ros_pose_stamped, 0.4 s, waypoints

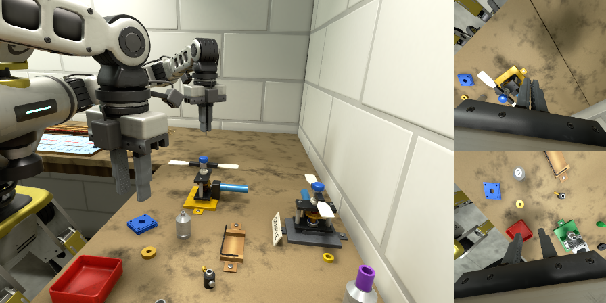R 393 -188 1021, 0 0 -100, 91 -41 0, 32. L 453 193 1028, 1 1 -100, 80 60 2, 5. Base. Camera 553 -536 1210, -5 94 -33, 100 6 3
right_pose: {position: {x: 0.3930, y: -0.1885, z: 1.0208}, orientation: {x: -0.839, y: -0.544, z: 0.001, w: 0.001}}
right_gripper: {position: 0.0320}
left_pose: {position: {x: 0.4532, y: 0.1932, z: 1.0277}, orientation: {x: 0.447, y: 0.895, z: 0.009, w: 0.003}}
left_gripper: {position: 0.0055}
base: {forward: 0.0000, left: 0.0000, turn_left: 0.000}

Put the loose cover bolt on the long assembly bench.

right_pose: {position: {x: 0.3932, y: -0.1885, z: 1.0203}, orientation: {x: -0.835, y: -0.551, z: 0.000, w: 0.001}}
left_pose: {position: {x: 0.4512, y: 0.2067, z: 1.0219}, orientation: {x: 0.719, y: 0.695, z: 0.014, w: -0.001}}
left_gripper: {position: 0.0001}
base: {forward: -0.0003, left: 0.0000, turn_left: 0.000}
